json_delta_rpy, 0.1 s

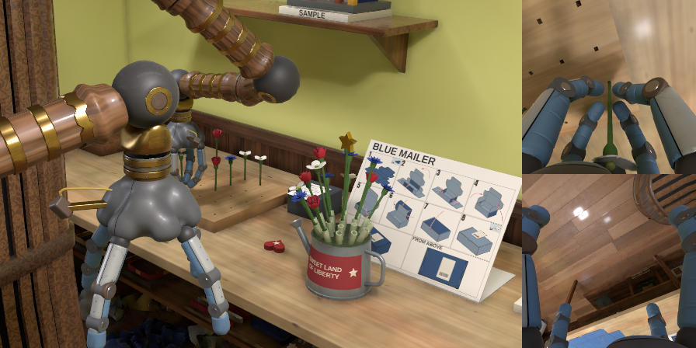R 497 -232 327, 0 0 -100, 0 100 0, 195, tips 0 -110 179, 109 0 179, 0 109 179, -109 0 179. L -94 670 98, 2 0 -100, 22 -98 1, 24, tips 0 21 179, 23 0 179, 0 -23 179, -22 0 179. Camera 1037 -911 816, -46 82 -34, 87 49 2

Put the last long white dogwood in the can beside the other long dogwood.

{"left": {"position": {"x": 0.1, "y": -0.3, "z": -1.0}, "grip": 0.09, "thumb": {"thumb_x": 0.0, "thumb_y": 1.0, "thumb_z": 0.1}, "index": {"index_x": 1.6, "index_y": 0.0, "index_z": -0.3}, "middle": {"middle_x": 0.0, "middle_y": -1.6, "middle_z": -0.3}, "ring": {"ring_x": -1.2, "ring_y": 0.0, "ring_z": -0.4}}}
